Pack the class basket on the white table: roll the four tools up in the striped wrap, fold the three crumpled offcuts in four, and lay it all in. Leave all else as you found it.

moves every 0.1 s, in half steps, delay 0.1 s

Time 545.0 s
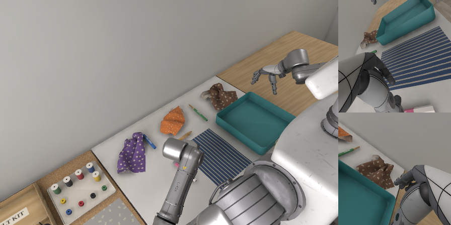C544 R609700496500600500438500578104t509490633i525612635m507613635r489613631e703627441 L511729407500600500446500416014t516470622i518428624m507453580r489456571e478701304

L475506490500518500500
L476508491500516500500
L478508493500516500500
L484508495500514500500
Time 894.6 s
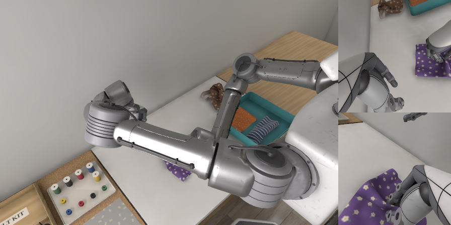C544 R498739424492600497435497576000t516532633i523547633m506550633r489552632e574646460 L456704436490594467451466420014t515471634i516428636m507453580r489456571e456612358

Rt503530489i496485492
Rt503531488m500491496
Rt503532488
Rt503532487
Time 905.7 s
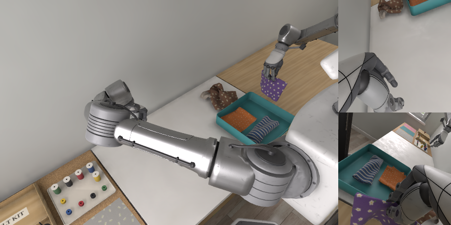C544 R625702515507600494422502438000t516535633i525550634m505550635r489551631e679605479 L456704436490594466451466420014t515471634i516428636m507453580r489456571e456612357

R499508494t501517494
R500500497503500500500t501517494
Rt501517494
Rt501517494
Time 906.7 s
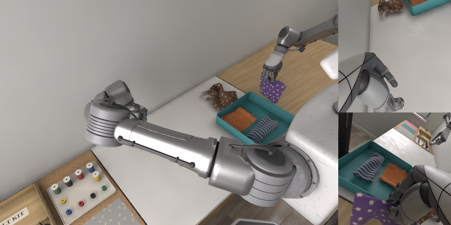C544 R624705515508600495422503438000t516535633i525550634m505550635r489551631e679606479 L456704436490594466451466420014t515471634i516428636m507453580r489456571e456612357

R481518482504500495500t501517494
R476514479505500494500t501517494
R475512477505500494500t501517494
R476512476504500495500t501517494
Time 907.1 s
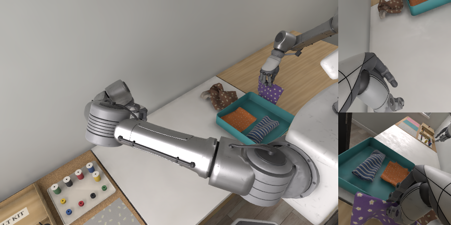C544 R620709512512599498422508438000t516535633i525550634m505550635r489551631e677606480 L456704436490594466451466420014t515471634i516428636m507453580r489456571e456612357

R475512477505500497500t501517494
R475512477505500497500t501517494
R475512477504500495500t501517494e483510509
R475514477504500495500t501517494e483512509
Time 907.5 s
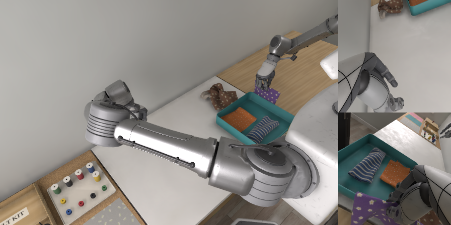C544 R615713507515599501422512438000t516535633i525550634m505550635r489551631e674606481 L456704436490594466451466420014t515471634i516428636m507453580r489456571e456612357

R475516477505500494500t501517494
R477516477505500494500t501517494
R476516479504500495500t501517494
R476516479504500495500t501517494
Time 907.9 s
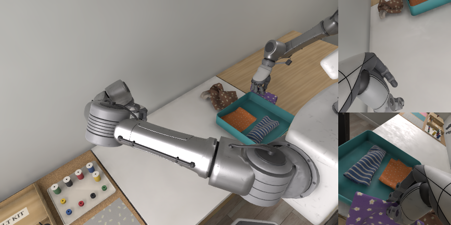C544 R610716503519598504423518439000t516535633i525550634m505550635r489551631e671607483 L456704436490594466451466420014t515471634i516428636m507453580r489456571e456612357

R476518479504500495500t501517494
R478518480507500495500t501517494
R478518480507500495500t501517494
R478518480504500495500t501517494
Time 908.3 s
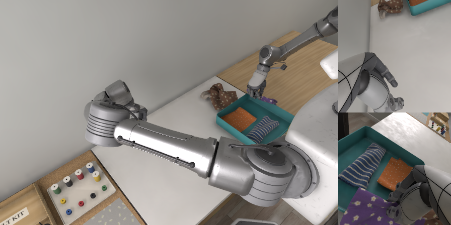C544 R606721500523597507423523440000t516535633i525550634m505550635r489551631e665608485 L456704436490594466451466420014t515471634i516428636m507453580r489456571e456612357

R479518481504500495500t501517494
R481518482505500494500t501517494e475518509
R482518484505500494500t501517494
R484520482504500495500t501517494
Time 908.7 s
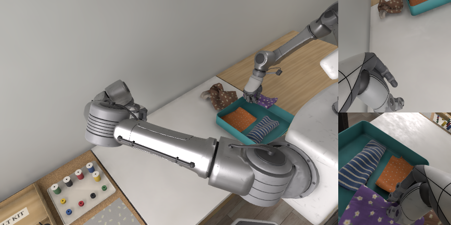C544 R601725496527596510425528440000t516536633i525550634m505550635r489551631e660610486 L456704436490594466451466420014t515471634i516428636m507453580r489456571e456612357

R482518484504500495500t501517494
R482518484505500494500t501517494
R484518485507500495500t501517494
R484516485505498497500t501517494e475518506
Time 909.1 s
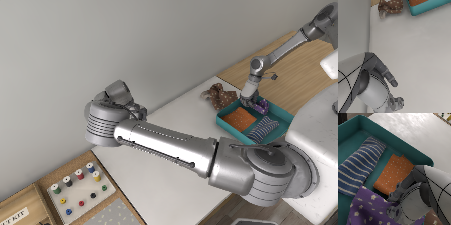C544 R598730494531594513426533441000t516536633i525550634m505550635r489551631e653611488 L456704436490594466451466420014t515471634i516428636m507453580r489456571e456612357

R484514485502498497500t501517494e483522505
R487514484502500497500t501517494
R487514484t501517494
R486510486501500498500t501517494
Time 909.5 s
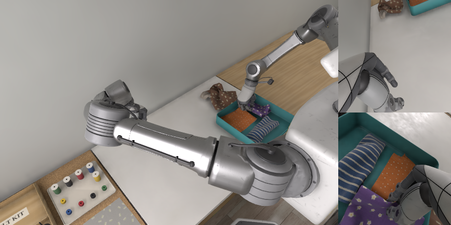C544 R595733491533593515427536442000t516536633i525550634m505550635r489551631e650614489 L456704436490594466451466420014t515471634i516428636m507453580r489456571e456612358

R487508490502500497500t501517494
R491506493t501517494
R495504493t501517494
Rt501517494
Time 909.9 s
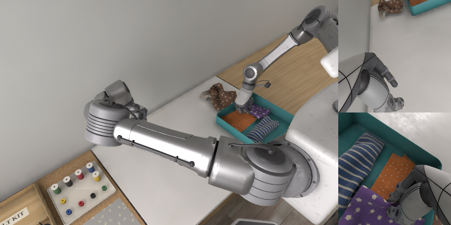C544 R592735489535592516427538442000t516536633i525550634m505550635r489551631e646615489 L456704436490594466451466420014t515471634i516428636m507453580r489456571e456612358

Rt501517494
Rt501517494
Rt501517494
Rt501517494
Rt501513496i498495498m501499499r500503500
Rt500504499i500508501m501510500r500508500
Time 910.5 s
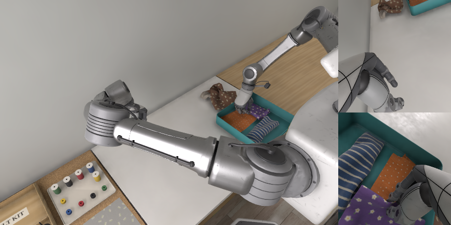C544 R592736489535592516427537442000t516536633i525551634m506551635r489552631e646615489 L456704436490594466451466420014t515471634i516428636m507453580r489456571e456612357

Rt499496501i500516501m501518501r500518500
Rt499493501i501519500m500515500r500514500
Ri500516500m500513500
Rr500506500
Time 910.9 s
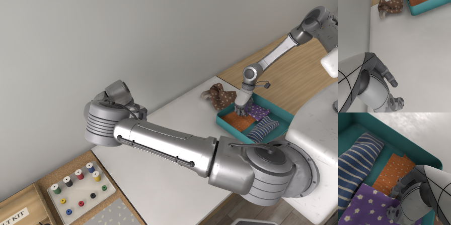C544 R592736489535592516427537442023t515530634i525571635m506569635r489568631e646615489 L456704436490594466451466420014t515471634i516428636m507453580r489456571e456612358

Ri499503500m500504500
hold
Re484498500
Re476486501
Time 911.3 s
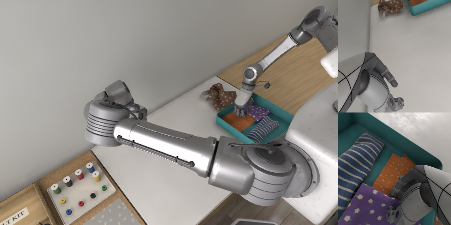C544 R592736489535592516427537442026t515530634i525572635m506572635r489572631e645614489 L456704436490594466451466420014t515471634i516428636m507453580r489456571e456612357

Re466478501
Re469480501
R501498496498500503500
R498496496495500506500
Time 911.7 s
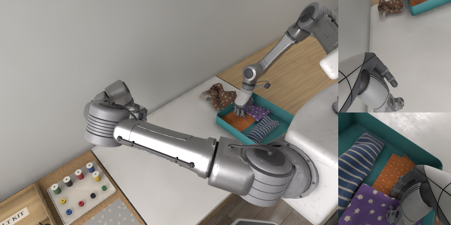C544 R592735489533593515427536442026t515529634i525572635m506572635r489572631e641611489 L456704436490594466451466420014t515471634i516428636m507453580r489456571e456612357

R501498496493500509500
R500496497491500511500e540530498
R500496497491500511500
R498496496493500512500
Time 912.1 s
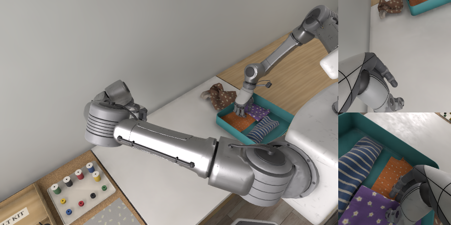C544 R591735488527596510425528440026t515529634i525572635m506572635r489572631e649615489 L456704436490594466451466420014t515471634i516428636m507453580r489456571e456612357

R497498495490500513500
R497498495490500513500
R498498496493502509500
R498498496
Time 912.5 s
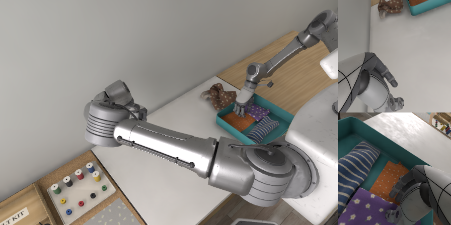C544 R590735488519598504423517439026t515529634i525572635m506572635r489572631e655619488 L456704436490594466451466420014t515471634i516428636m507453580r489456571e456612357

R495498493499500502500
R490496490499500504500
R487496487499500504500
R486496486498500503500
